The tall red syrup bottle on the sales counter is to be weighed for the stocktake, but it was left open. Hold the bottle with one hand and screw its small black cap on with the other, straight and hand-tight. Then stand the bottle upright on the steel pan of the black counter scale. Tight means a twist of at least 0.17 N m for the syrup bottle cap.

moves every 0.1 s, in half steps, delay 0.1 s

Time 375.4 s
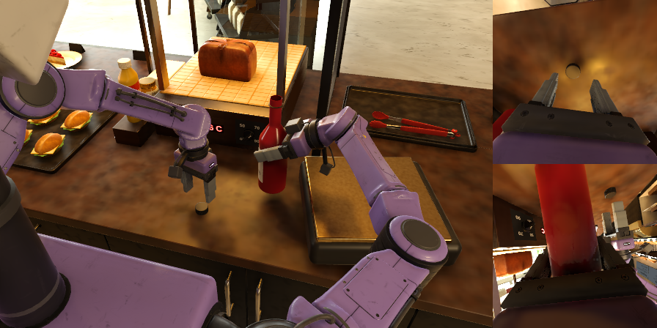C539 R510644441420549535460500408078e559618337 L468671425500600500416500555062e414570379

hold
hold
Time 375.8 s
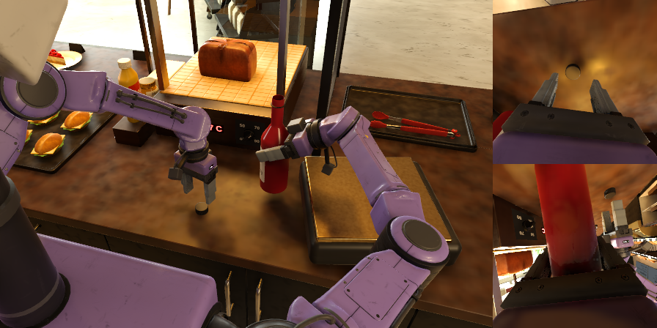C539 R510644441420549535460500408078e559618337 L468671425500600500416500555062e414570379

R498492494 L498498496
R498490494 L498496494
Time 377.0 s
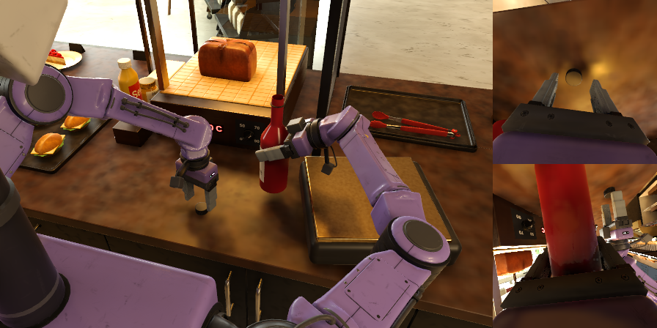C539 R510644441420549535460500408078e559618337 L468679424500600500416500554062e417574381

L498518496
L498510496
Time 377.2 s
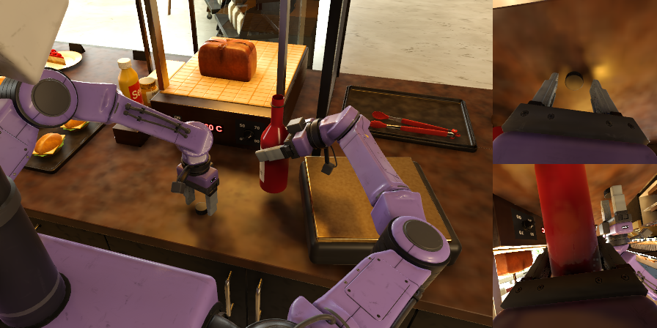C539 R510644441420549535460500408078e559618337 L468682424500600500416500554062e417575381

hold
hold
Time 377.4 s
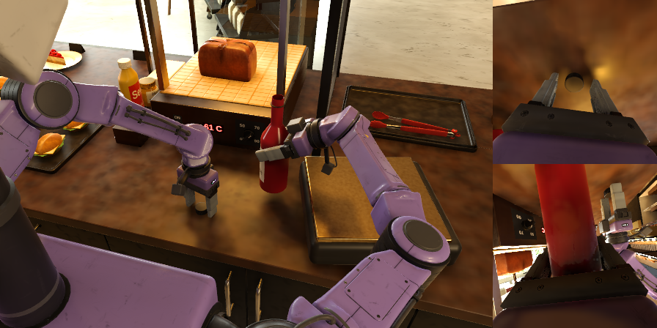C539 R510644440420549535460500408078e559618337 L468682424500600500416500555062e417576381

hold
L499498498500500500464
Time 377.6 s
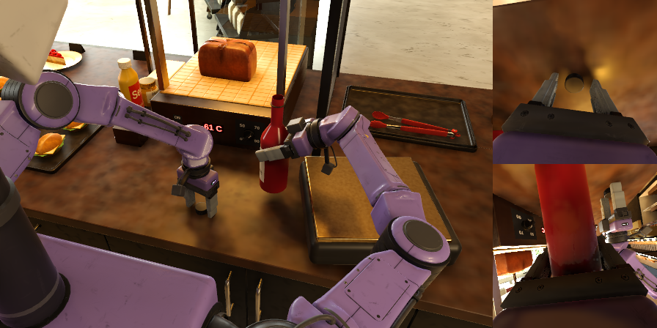C539 R510644440420549535460500408078e559618337 L468683424500600500416500555062e417576381

hold
hold
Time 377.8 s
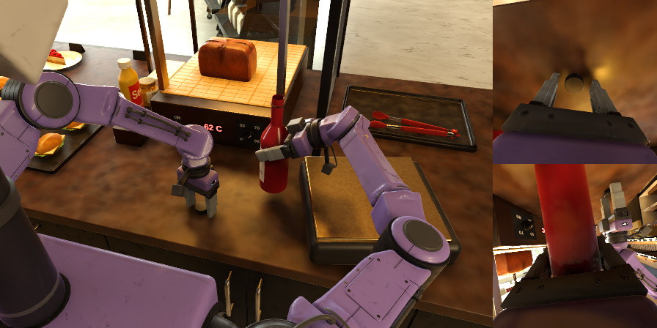C539 R510644440420549535460500408078e559618337 L468683424500600500416500555033e417576381

hold
hold
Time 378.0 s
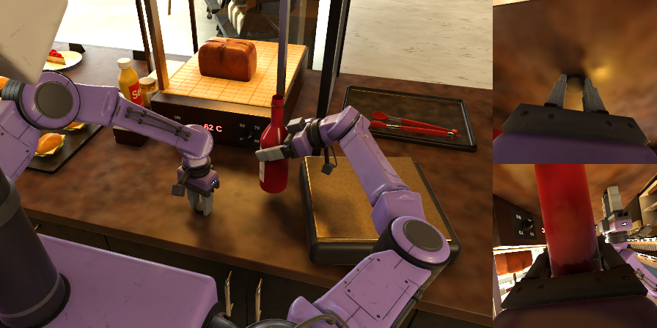C539 R510644440420549535460500408078e559618337 L468683424500600500416500555033e417576381

L498498496500500500492
hold
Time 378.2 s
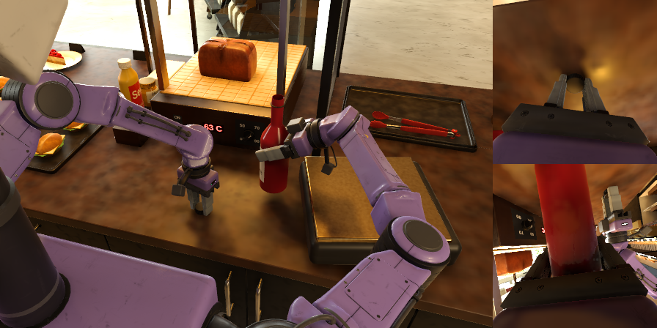C539 R510644440420549535460500408078e559618337 L468683424500600500416500555033e417576381

hold
hold
L497476499500498500500
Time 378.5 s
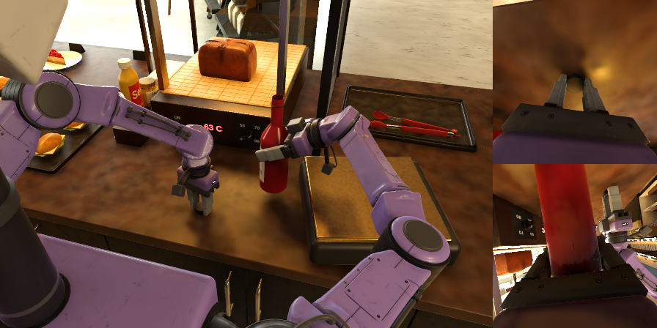C539 R510644440420549535460500408078e559618337 L468683424500600500416500555033e417576381

L497450499500494500500
L499414498500490500500
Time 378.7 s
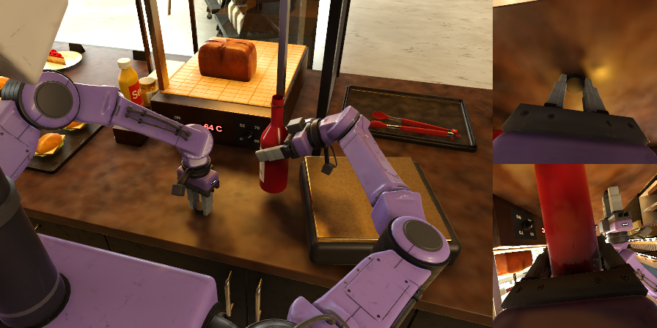C539 R510644441420549535460500408078e559618337 L468680424500600500416500554033e417574381

R498492494 L499386498500486500500
R492492490 L501366497500482500500
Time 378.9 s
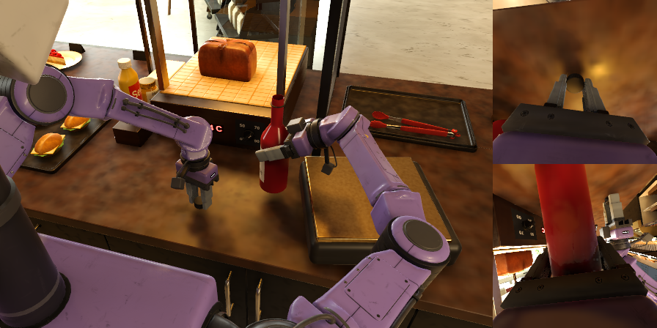C539 R510644441420549535460500408078e559618337 L468673424500600500414500551033e416570379

R484492487 L501356497500480500500e472434464
R470494480 L503354497500478500500
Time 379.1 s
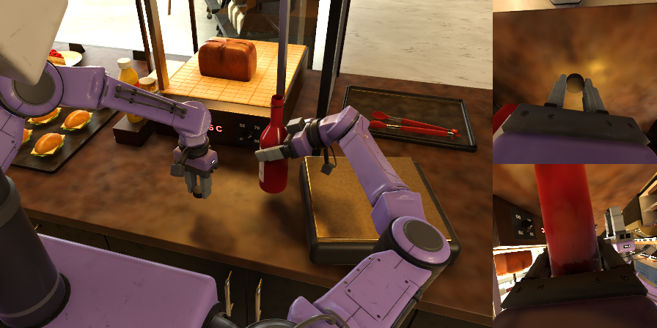C539 R509644440420549535460500408078e559618337 L468662424500600500411500546033e414565376

R460494475 L502354495500478500500
R452494472 L505354496500476500500
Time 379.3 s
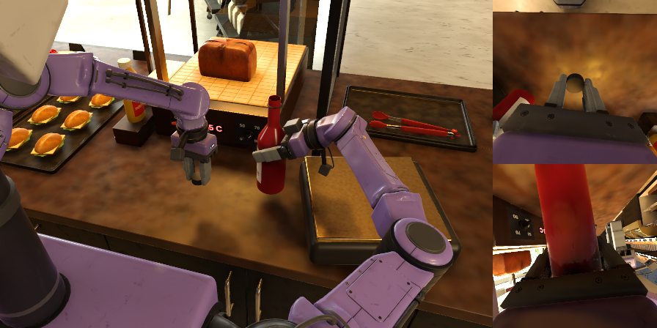C539 R506644439420549535460500409078e560618336 L469651424500600500409500541033e412560373

R449494469 L505352496500474500500
R446492468 L507352497500472500500
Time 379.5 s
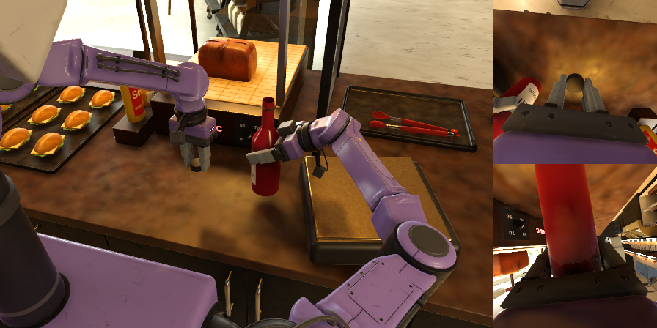C539 R502644437420549535460500409078e561618334 L469640424500600500406500535033e411556370

R449492469 L511354495500470500500
R447492470 L515356494500464500500
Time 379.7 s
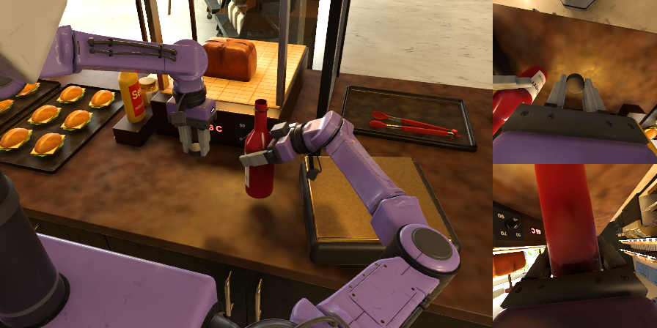C539 R498644435420549535460500409078e562619333 L470629424500600500404500528033e411554367

R449494469 L517358495498460501500
R449494469 L521370494498456501500
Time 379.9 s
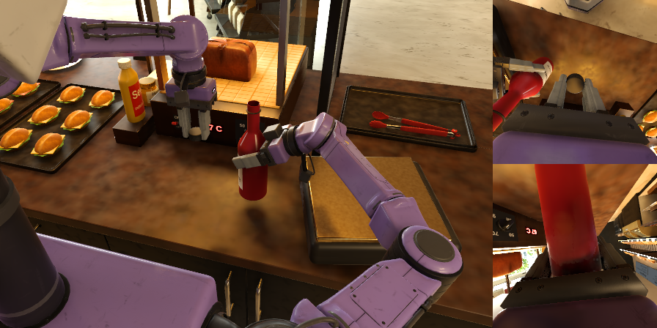C539 R494644433420549535460500408078e562619333 L471618424500600500402500518033e412552364

R449494469 L524386495500454500500
R449492469 L527412493500452500500
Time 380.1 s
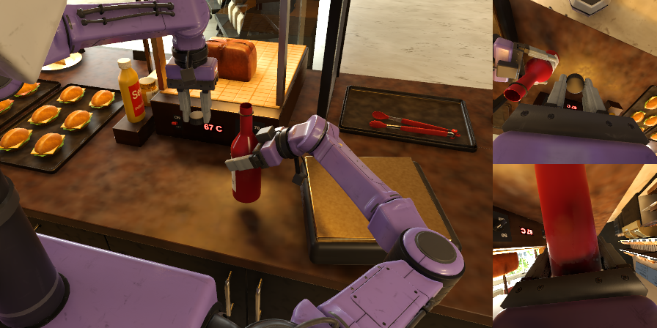C539 R490644431420549535460500409078e563619332 L473608423500600500400500506033e414552363

R447494470 L527436493500450500500
R449494469 L529464492500450500500
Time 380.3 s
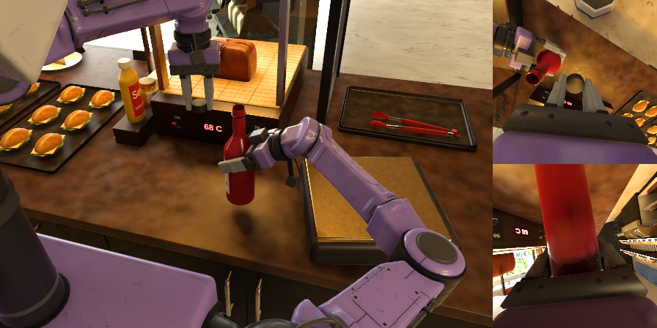C539 R486643429420549535460500409078e563619332 L475602423500600500400500493033e417553362

R449494471 L528484495500450500500
R454494473 L524500496500456500500
